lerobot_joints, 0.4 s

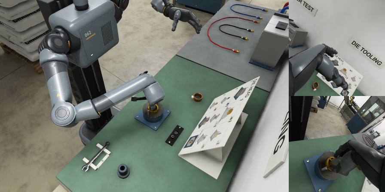R joints 45 45 -48 110 94 -80 -58, 457 -34 103, 2 0 -100, -50 87 -1, 27, tips 16 25 123, 25 68 124, 6 69 124, -13 40 66. L joints 169 20 145 144 -55 -70 -61, 468 229 405, 61 -75 -27, -78 -62 -3, 96, tips 17 13 122, 29 -106 123, 6 -107 125, -18 -107 121. Torso joints 686. Base. Camera 812 -577 918, -39 52 -76, 82 57 -3
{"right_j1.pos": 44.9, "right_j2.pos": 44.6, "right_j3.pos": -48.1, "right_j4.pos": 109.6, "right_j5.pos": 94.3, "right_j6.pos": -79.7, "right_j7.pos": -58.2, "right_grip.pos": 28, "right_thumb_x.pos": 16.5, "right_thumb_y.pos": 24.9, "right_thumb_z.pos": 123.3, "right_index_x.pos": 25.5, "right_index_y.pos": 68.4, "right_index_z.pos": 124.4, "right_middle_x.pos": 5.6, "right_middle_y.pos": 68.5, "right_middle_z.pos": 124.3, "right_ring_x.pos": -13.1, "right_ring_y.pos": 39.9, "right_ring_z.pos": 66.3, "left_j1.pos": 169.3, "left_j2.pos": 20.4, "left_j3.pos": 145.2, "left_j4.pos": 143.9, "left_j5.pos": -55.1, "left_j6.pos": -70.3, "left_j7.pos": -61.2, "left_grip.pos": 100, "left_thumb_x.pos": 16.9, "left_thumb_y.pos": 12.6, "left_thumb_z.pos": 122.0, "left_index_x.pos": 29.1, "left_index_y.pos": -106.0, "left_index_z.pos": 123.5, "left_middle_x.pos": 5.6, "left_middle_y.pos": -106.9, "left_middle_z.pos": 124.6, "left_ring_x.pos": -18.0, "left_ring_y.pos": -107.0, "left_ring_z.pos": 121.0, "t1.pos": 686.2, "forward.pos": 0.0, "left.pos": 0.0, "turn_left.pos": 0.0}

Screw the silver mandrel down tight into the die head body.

{"right_j1.pos": 43.4, "right_j2.pos": 45.7, "right_j3.pos": -47.5, "right_j4.pos": 111.6, "right_j5.pos": 92.6, "right_j6.pos": -77.4, "right_j7.pos": -54.0, "right_grip.pos": 16, "right_thumb_x.pos": 17.5, "right_thumb_y.pos": 34.8, "right_thumb_z.pos": 121.3, "right_index_x.pos": 25.3, "right_index_y.pos": 62.4, "right_index_z.pos": 123.6, "right_middle_x.pos": 5.6, "right_middle_y.pos": 63.2, "right_middle_z.pos": 123.3, "right_ring_x.pos": -13.2, "right_ring_y.pos": 40.0, "right_ring_z.pos": 66.0, "left_j1.pos": 169.4, "left_j2.pos": 20.3, "left_j3.pos": 145.3, "left_j4.pos": 144.0, "left_j5.pos": -55.1, "left_j6.pos": -70.2, "left_j7.pos": -61.2, "left_grip.pos": 100, "left_thumb_x.pos": 16.8, "left_thumb_y.pos": 12.6, "left_thumb_z.pos": 122.0, "left_index_x.pos": 29.1, "left_index_y.pos": -105.9, "left_index_z.pos": 123.5, "left_middle_x.pos": 5.6, "left_middle_y.pos": -106.9, "left_middle_z.pos": 124.6, "left_ring_x.pos": -18.0, "left_ring_y.pos": -107.0, "left_ring_z.pos": 121.0, "t1.pos": 686.2, "forward.pos": 0.0, "left.pos": 0.0, "turn_left.pos": 0.0}
